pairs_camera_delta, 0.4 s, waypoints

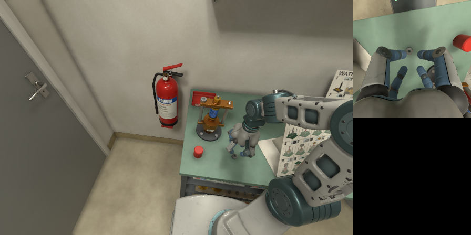R 275 137 724, 0 63 77, -48 -68 56, 44, tips 0 -31 157, 31 0 157, 0 31 158, -31 0 157. Base. Camera 1559, 0 -63 -78

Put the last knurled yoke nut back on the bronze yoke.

position x=+10 y=+13 z=+7 rotation rx=+0.0 ry=-5.0 rz=-5.9 grip=+1 thumb thumb_x=+0 thumb_y=+0 thumb_z=+0 index index_x=+0 index_y=+0 index_z=+0 middle middle_x=+0 middle_y=+0 middle_z=+0 ring ring_x=+0 ring_y=+0 ring_z=+0 | base forward=+0 left=+0 turn_left=+0.0
